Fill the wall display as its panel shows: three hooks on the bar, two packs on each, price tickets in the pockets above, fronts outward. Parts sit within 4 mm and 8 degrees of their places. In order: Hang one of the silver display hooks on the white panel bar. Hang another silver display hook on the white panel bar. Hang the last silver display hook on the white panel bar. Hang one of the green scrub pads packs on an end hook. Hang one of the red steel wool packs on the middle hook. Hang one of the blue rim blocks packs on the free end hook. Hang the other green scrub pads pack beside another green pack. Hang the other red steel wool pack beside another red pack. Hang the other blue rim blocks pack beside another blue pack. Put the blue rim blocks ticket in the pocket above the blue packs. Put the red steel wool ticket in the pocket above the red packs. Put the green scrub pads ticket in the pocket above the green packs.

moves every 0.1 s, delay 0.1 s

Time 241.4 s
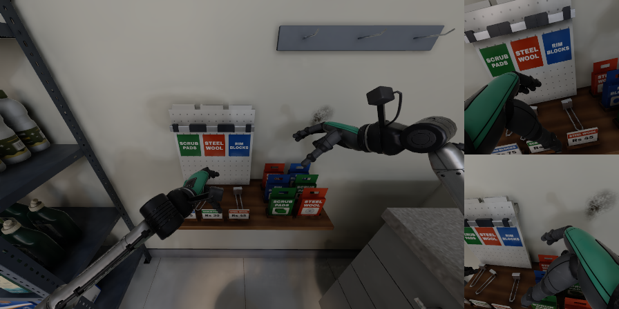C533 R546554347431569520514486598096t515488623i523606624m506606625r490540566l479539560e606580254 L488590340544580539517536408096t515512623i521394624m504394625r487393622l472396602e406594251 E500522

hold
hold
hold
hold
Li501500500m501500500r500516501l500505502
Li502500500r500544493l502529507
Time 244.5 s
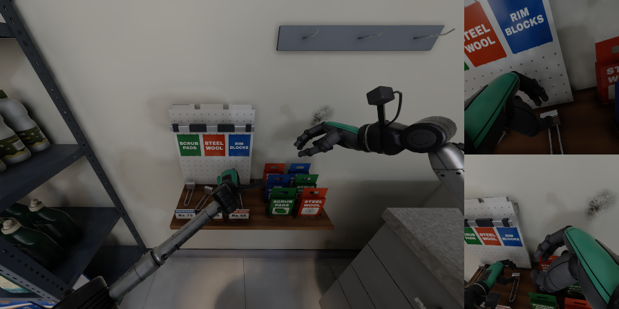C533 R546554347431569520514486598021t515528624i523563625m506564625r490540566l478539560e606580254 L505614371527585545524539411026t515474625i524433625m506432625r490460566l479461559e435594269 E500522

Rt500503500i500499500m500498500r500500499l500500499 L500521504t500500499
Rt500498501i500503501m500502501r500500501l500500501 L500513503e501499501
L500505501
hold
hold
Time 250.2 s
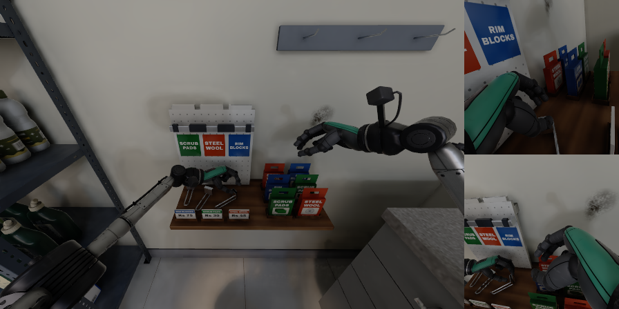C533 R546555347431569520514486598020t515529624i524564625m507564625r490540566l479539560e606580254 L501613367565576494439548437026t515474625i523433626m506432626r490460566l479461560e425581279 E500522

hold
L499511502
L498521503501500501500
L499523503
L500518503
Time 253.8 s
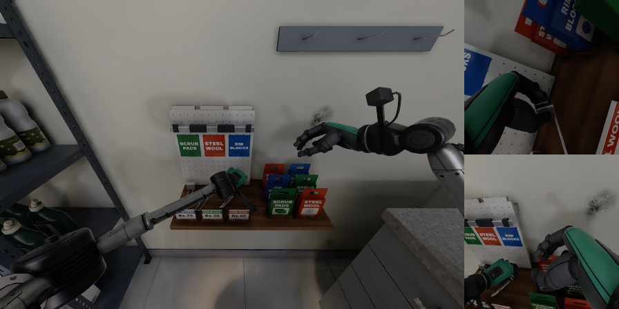C533 R546555347431569520514486598020t515529624i524564625m507564625r490540566l479539560e606580254 L502617369478589540440520423007t515465624i524443625m506442625r490457556l478458551e427577283 E500522

L503503500507492516500
L503503500507492515500
L503503500506492515500e526496505
L503503500506493515500
L503503501507493515500
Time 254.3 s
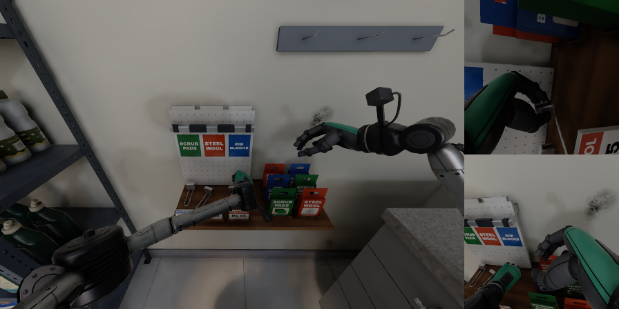C533 R546555347431569520514486598020t515529624i524564625m507564625r490540566l479539560e606580254 L502618370449573545447514417007t515465624i524443625m506442625r490457556l478458551e440576285 E500522

L502502500506494512500
L502501500504495509500
L501501500502498505500
hold
hold
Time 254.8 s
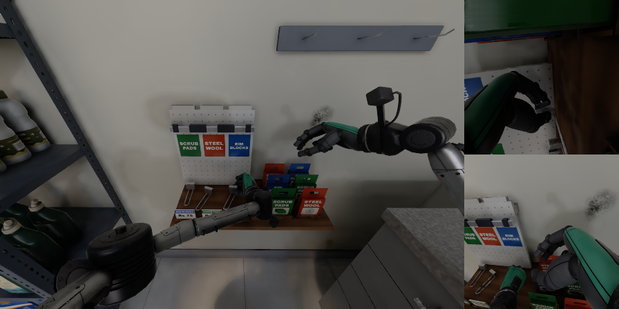C533 R546555347431569520514486598020t515529624i524564625m507564625r490540566l479539560e606580254 L503619370432557546452512413007t515465624i524443625m506442625r490457556l478458551e451575285 E500522

L499500499500500500500
hold
L500504500501499501500
L500508500501499502500
L500509500501499503500t504478491
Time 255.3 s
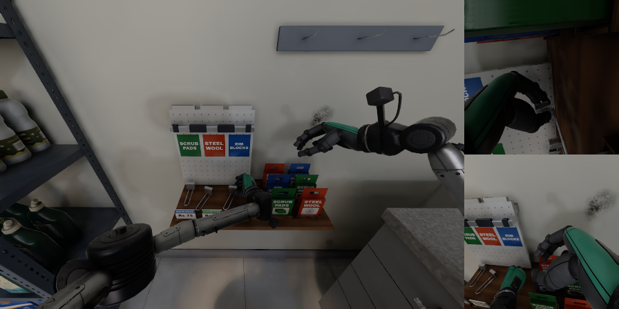C533 R546555347431569520514486598020t515529624i524564625m507564625r490540566l479539560e606580254 L503620370431556545453512413007t515465624i524443625m506442625r490457556l478458551e453576284 E500522

L500507500502499502500
L500504500501499501500
hold
hold
L500500500t502483494i498508497m499506497
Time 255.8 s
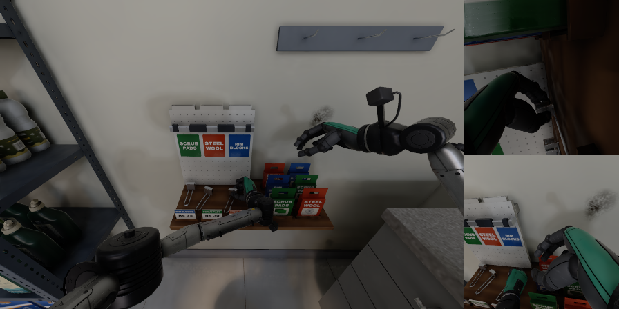C533 R546555347431569520514486598020t515529624i524564625m507564625r490540566l479539560e606580254 L503623370429553545454512412007t516465624i524443625m506442625r490457556l478458551e455576284 E500522

Lt501494498i499503499m500502499
Lt500501500i500499500m500499500
Lt500501500i500499500
Lt500501500i500498500m500498500
Lt500502500i500498500m500498500
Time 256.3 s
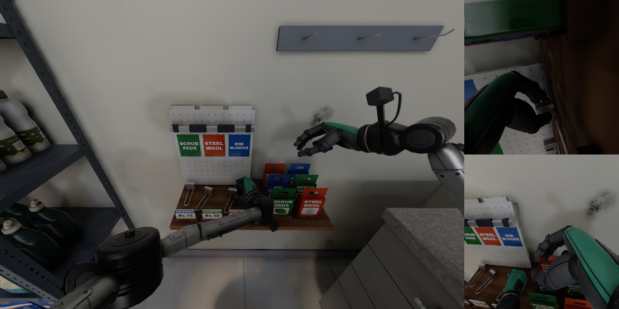C533 R546555347431569520514486598020t515529624i524564625m507564625r490540566l479539560e606580254 L503623370429554545454512412011t516467624i524441625m506441625r490457556l478458551e455576284 E500522

Lt500505500i500494500m500494500r500501501l500501501
Lt500506500i500493500m500494500r500501502l500500503
Lm500495500r500502506l500501503
Lr500501504l501502506
Lt499501500r500501507
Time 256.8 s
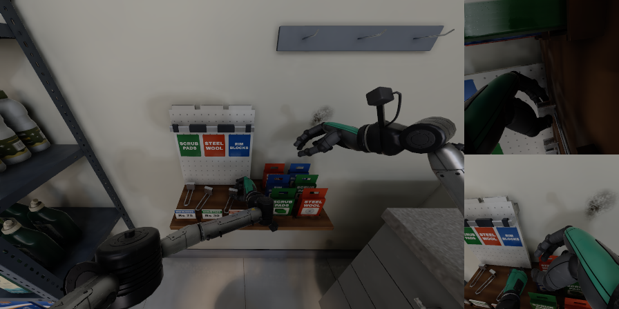C533 R546555347431569520514486598020t515529624i524564625m507564625r490540566l479539560e606580254 L503623370429554545454512412024t516473624i524434625m506434625r490458559l478459553e455576284 E500522

Ll500500503
L500498500r500501503l500500502
L501489499499501496500r500500501
L502481499499501491500r500500501
L500482500498501487500
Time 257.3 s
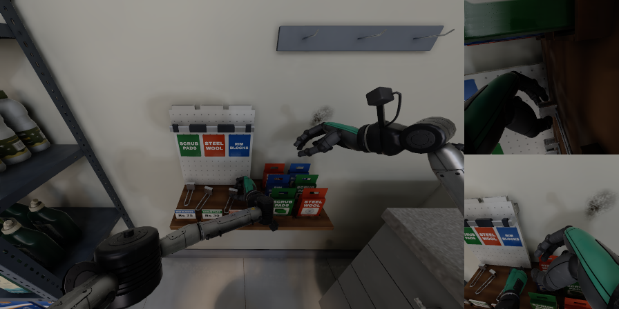C533 R546555347431569520514486598020t515529624i524564625m507564625r490540566l479539560e606580254 L503621370430555545453512412026t515474624i524433625m506433625r490460565l478461559e453576284 E500522

L498488499497501484500
L497493499497501483500e476501501
L497495499497501483500
L497496500497502482500
L497496499497502482500
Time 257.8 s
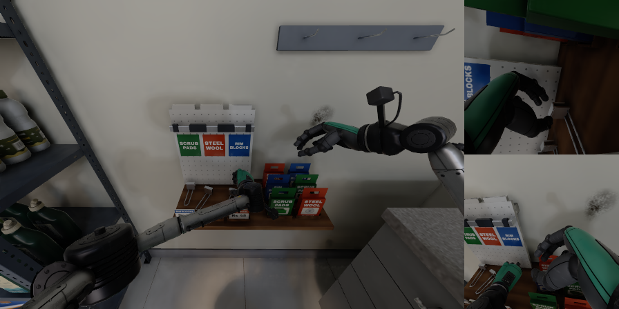C533 R546555347431569520514486598020t515529624i524564625m507564625r490540566l479539560e606580254 L503616370450575543456521413026t515474624i524433625m506433625r490460566l478461559e442576285 E500522

L496497499497501482500
L496496499497501482500
L496497499497502483500
L497497500498502483500
L497498500497501482500e482503493
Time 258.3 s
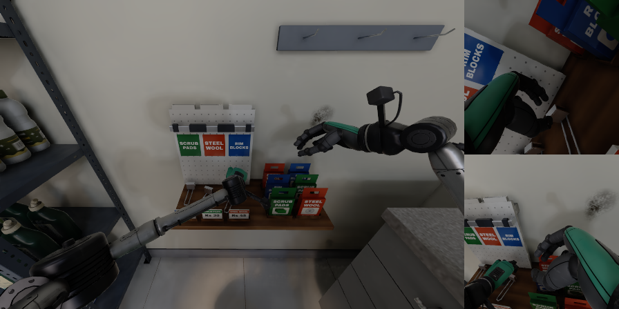C533 R546554347431569520514486598020t515529624i524564625m507564625r490540566l479539560e606580254 L502614369479589540462530412026t515474624i524433625m506433625r490460566l479461559e431580281 E500522

L496497499497501482500
L496497499497502482500
L496498499497502482500
L496498500497501482500
L497498500497501482500
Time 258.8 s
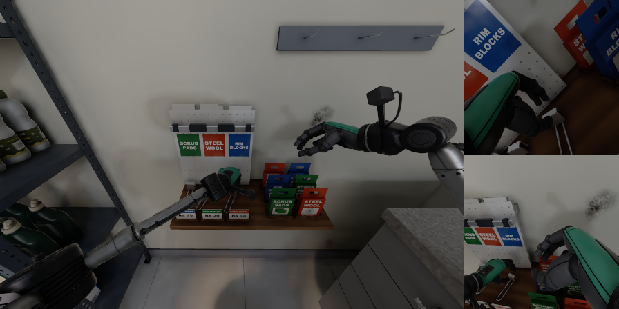C533 R546555347431569520514486598020t515529624i524564625m507564625r490540566l479539560e606580254 L502613369514593534472537411026t515474624i524433625m506433625r490460566l479461559e421583276 E500522

L497498499497502482500
L497498499498502483500
L496498500498501486500
L497499500498501489500
L499499500499501494500
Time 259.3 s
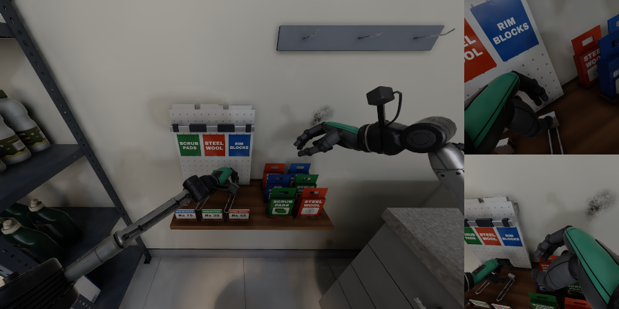C533 R546555347431569520514486598020t515529624i524564625m507564625r490540566l479539560e606580254 L501612368542586529481539410026t515474624i524433625m506433625r490460566l479461559e416585271 E500522

L500499500500500498500
hold
hold
L500512501500498500500
L499523502499496501500
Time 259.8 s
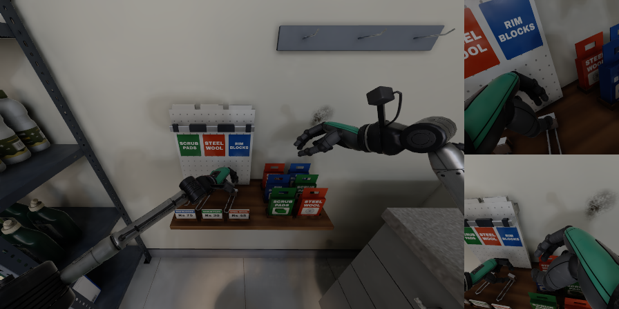C533 R546555347431569520514486598020t515529624i524564625m507564625r490540566l479539560e606580254 L501612368545585529482540410026t515474624i524433625m506433625r490460566l479461559e415585271 E500522

L499525503499496501500e508508496
L500520503e506504498
L500512502
L499504501
Lt500501500
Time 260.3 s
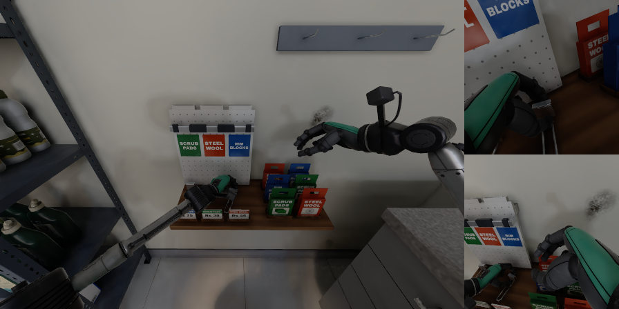C533 R546555347431569520514486598020t515529624i524564625m507564625r490540566l479539560e606580254 L501622370543585530486539409025t515473624i524433625m506433625r490460566l479461559e419588270 E500522

hold
Lt500498500i500503500m500502500
Lt499496500i500505500m500504500
Li500505500m500504500
Lt499497500i500505500m500504500
Lt500497500i500506500m500504500
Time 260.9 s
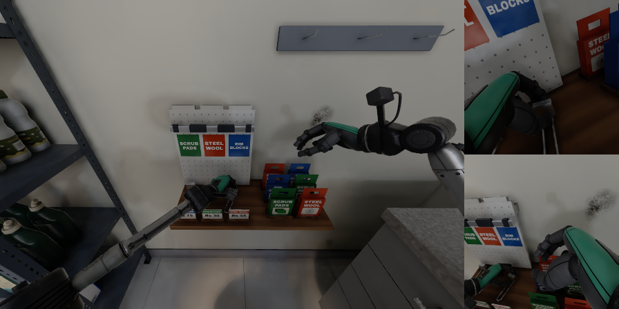C533 R546555347431569520514486598020t515529624i524564625m507564625r490540566l479539560e606580254 L500622370543585530486539409017t515469624i524437626m506437625r490460566l479461559e419588270 E500522

Lt500497500i500506500m500504500
Lt500496500i500502499m500505500
Lt501500500i499502499m499500500
Lt501494498i499505498m500502498r500500499
Lt501487496i498509498m500505497r500500497l500500498
L500497499t502483494i498510497m500508497l501500497
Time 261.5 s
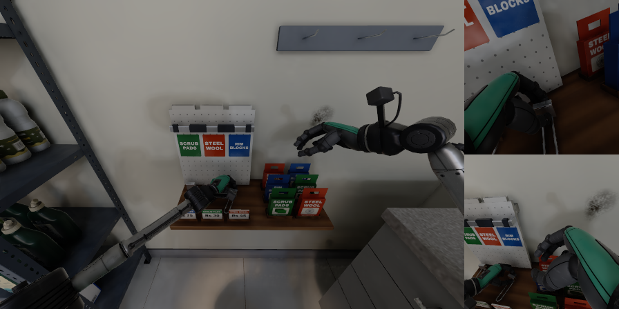C533 R546555347431569520514486598020t515529624i524564625m507564625r490540566l479539560e606580254 L500622370543585530486539409012t515467624i524441625m506440625r490460566l479461559e419588270 E500522

L500485499r500500497
L500472499i498510496r500500497l501499498
L501462498501499500500t502484495r500500497l501499498
L502457497502498500500i499508497r500500497l500500498
L505453496504496499500r500500497l500500498
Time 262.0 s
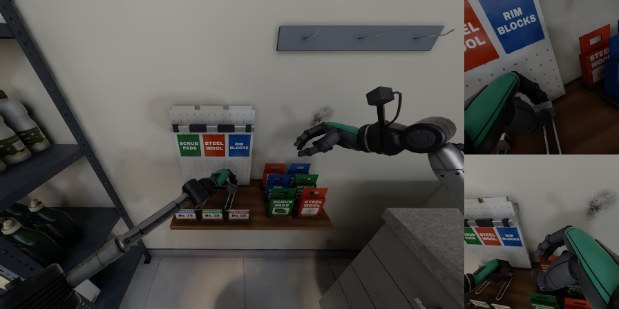C533 R546555347431569520514486598020t515529624i524564625m507564625r490540566l479539560e606580254 L501612369542585531487539409008t515466624i523444625m507442625r490460561l479460555e417586271 E500522

L507451496505493499500e504497505
L508451495507491499500t502483494r500499498l500499498e508498506
L508450496508491499500
L508450496507491499500
L507450497506492500500i498507498r499499499l500499499
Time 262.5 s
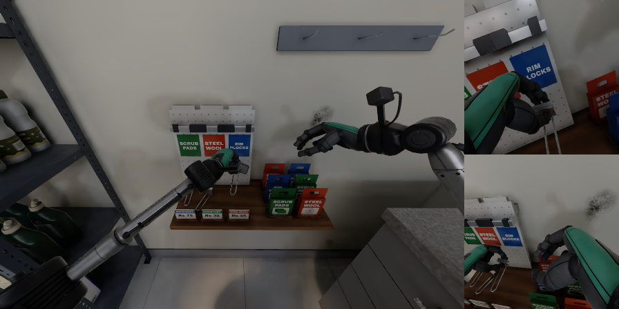C533 R546555347431569520514486598020t515529624i524564625m507564625r490540566l479539560e606580254 L503586368539580545499549413008t515466624i524444625m507442625r491459558l479459552e420585274 E500522

L506450498504494500500
L504449499503496500500e510483517
L502449500r500499499e507478518
L501449500501500500500e508477518
L500449502e509475517
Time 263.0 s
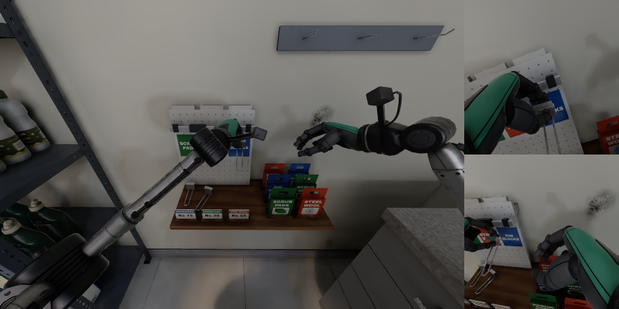C533 R546555347431569520514486598020t515529624i524564625m507564625r490540566l479539560e606580254 L506556368534577554508555417008t515466624i524444625m507442625r490458556l478458551e428575283 E500522

L500452505e510474516
L500466516e511477513
L499485526e510484509
L499504522e505496503
L499514511e500506498
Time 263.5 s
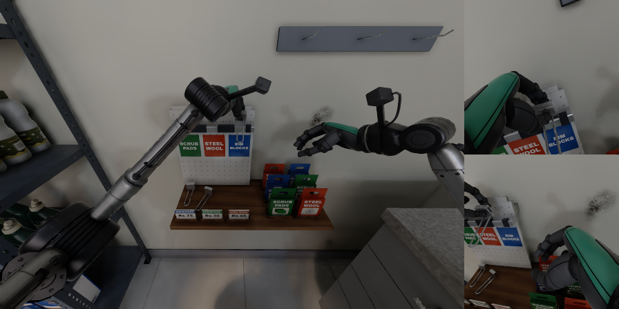C533 R546555347431569520514486598020t515529624i524564625m507564625r490540566l479539560e606580254 L506539374534577554507555417008t515466624i524444625m507442625r490458556l478458551e432566289 E500522

L500513503e498507497
hold
hold
hold
L500502500500498498500t502485495m499505498
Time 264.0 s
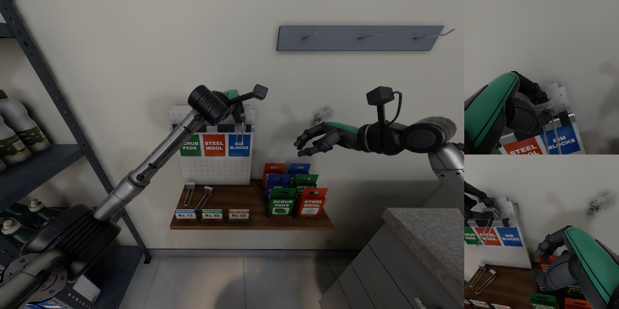C533 R546555347431569520514486598020t515529624i524564625m507564625r490540566l479539560e606580254 L506543377534576555508556417008t515466624i524444625m507442625r490458556l478458551e432567289 E500522

L500505500500497497500t502487496i499506498m499504498
L500506500500498498500t502488496i499505498
L500506499t501489497m500503499
L500508499t501490497i499504499m500502499
L500508500
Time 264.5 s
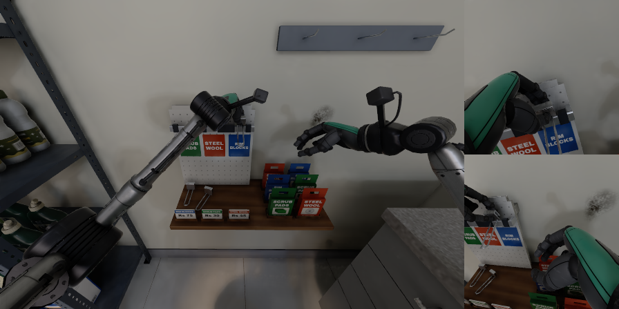C533 R546555347431569520514486598020t515529624i524564625m507564625r490540566l479539560e606580254 L506546377535575555512555417008t514466624i524443625m506442624r490458556l478458551e432569288 E500522

L500505504
L500503509
L500501509t502491497
L499500508
Li500504498
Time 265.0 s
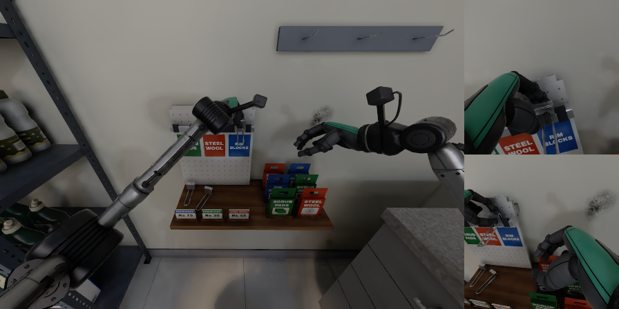C533 R546554347431569520514485598020t515529624i524564625m507564625r490540566l479539560e606580254 L506549380535576555511555417010t515467624i524443626m506442624r490458556l478458551e433570288 E500522

Lt501490498m500501500
hold
hold
L499504504500499498500
L499507505500499495500
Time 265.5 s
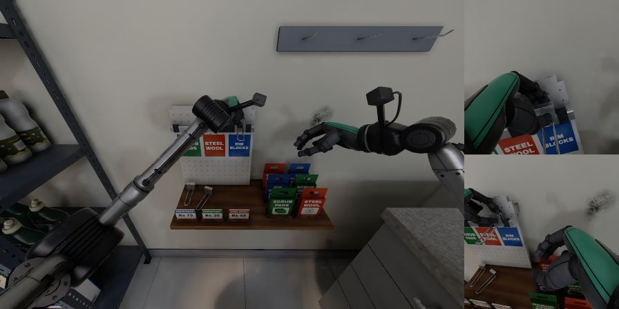C533 R546554347431569520514485598020t515529624i524564625m507564625r490540566l479539560e606580254 L506548380535576555511555417012t515469625i524442626m506442625r490458556l478458551e433570288 E500522

L499511504
L498513503
L499516503
L499515502501500500500
L499512501t499489497
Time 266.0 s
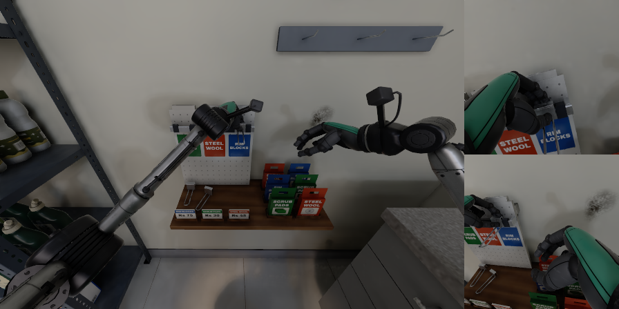C533 R546555347431569520514485598020t515529624i524564625m507564625r490540566l479539560e606580254 L506553380538574555514554417012t516469625i525442626m506442625r490458556l478458551e433573286 E500522

L500510500
L500507501
hold
Lt498493498i498509498m500504498
hold
Lt499495499i498507498m500503499
Lt500498500i500502499m500501500
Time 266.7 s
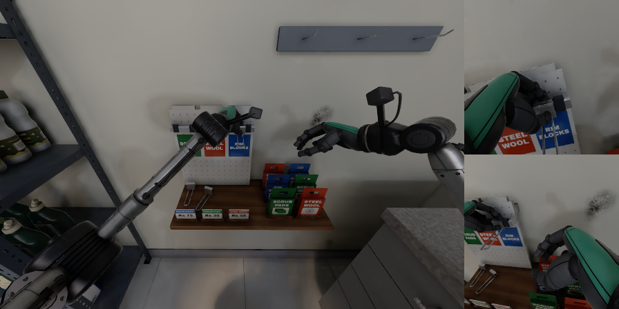C533 R546555347431569520514486598020t515529624i524564625m507564625r490540566l479539560e606580254 L506555380539573556514555418011t516466624i525439627m506440625r490458556l478458551e432575285 E500522

Lt500501500i500499500m500499500
Lt500501500i500499500m500499500
Lt500502500i500498500m500498500
hold
Lm500498500
Lm500497500
L500502501t499502500
L500492500
L499481497t499503500m500497501e499489506
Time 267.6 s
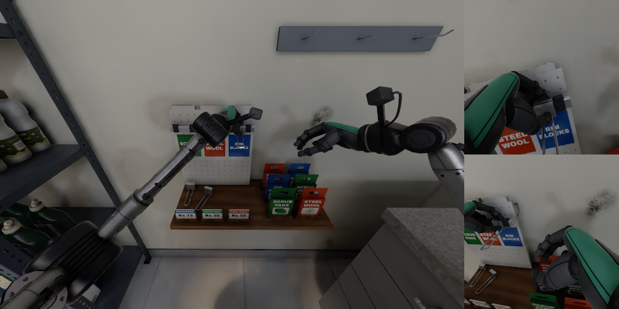C533 R546555347431569520514486598020t515529624i524564625m507564625r490540566l479539560e606580254 L506555379538574556514555418015t516467624i525436627m506439625r490458556l478458551e432575285 E500522

L493474486t500501500
L484476476499501500500t500499500
L473484474497505501500i499499499r500501504l500501503
L464491479495510503500i499500499m500501500
L458497487493514504500t499500500r500503504l501503504
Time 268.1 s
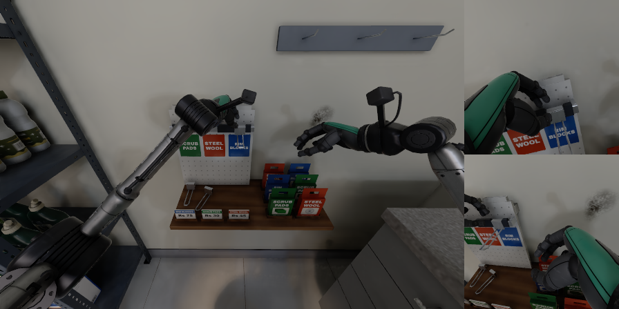C533 R546555347431569520514486598020t515529624i524564625m507564625r490540566l479539560e606580254 L497545370540575552510553416017t516468624i525436626m506436626r490458558l478459553e421572284 E500522

L456502493492516505500t499501501i499501500r500501505l501502503
L457512494492516505500l501501503
L461524494493515504500r500499503
L474538494495510502500r500500502l500500502
L487548496497505501500r500500502l500500502e483515478
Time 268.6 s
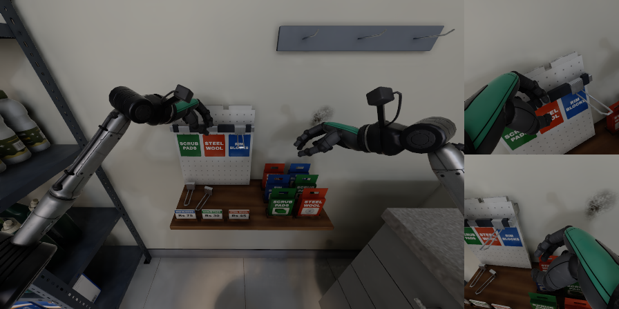C533 R546555347431569520514486598020t515529624i524564625m507564625r490540566l479539560e606580254 L478550366544584532484542411017t515469625i524437626m506437626r490460564l479461557e407571277 E500522

L496554496
L499554497499501501500
L500553498
L500552501500500500500
L500551504
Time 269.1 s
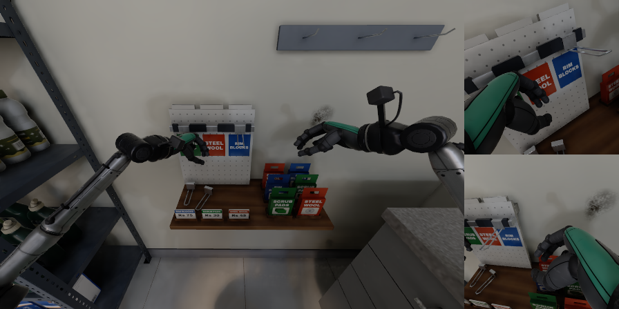C533 R546554347431569520514486598020t515529624i524564625m507564625r490540566l479539560e606580254 L474578363545585527479539410017t515469625i523437626m506437626r490460566l479461559e402580265 E500522

L500548507
L500546510
L500544512
L500538511
L499530508
